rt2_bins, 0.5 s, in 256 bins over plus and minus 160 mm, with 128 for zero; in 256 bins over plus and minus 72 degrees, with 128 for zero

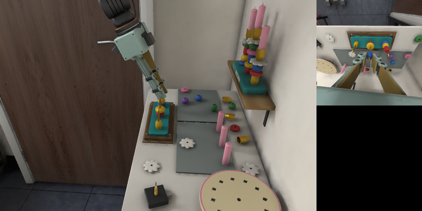R 652 549 144, 43 -6 -90, 13 99 -1, 22. Base. Camera 711 -254 599, -7 84 -54, 100 8 -1

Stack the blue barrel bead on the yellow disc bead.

0 128 128 97 128 128 128 234 128 128 128
